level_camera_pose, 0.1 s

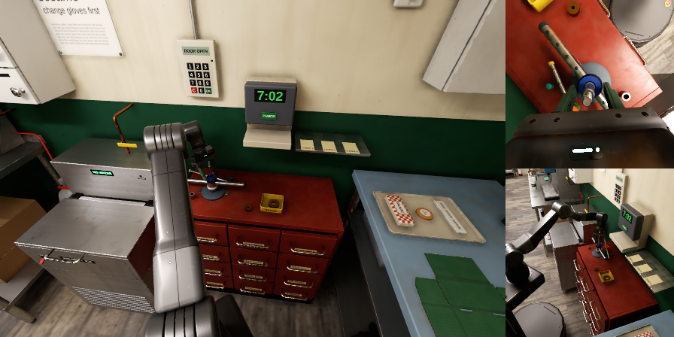R -201 652 777, 26 94 -23, -66 0 -75, 52. Base. Camera 756, 0 62 79, 100 0 0
R450663444526594477434500425052 B500500500

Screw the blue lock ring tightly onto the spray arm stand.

R449663444531594485456500410012
